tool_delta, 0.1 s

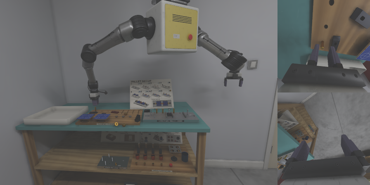R 781 190 1085, -1 100 0, 93 1 -37, 94. L -405 319 1145, 1 100 0, -8 0 -100, 28. Base. Camera 1228, -1 20 98, 100 4 0

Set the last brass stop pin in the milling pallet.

R500500500500500500500 L490500514500499502500 B500500500
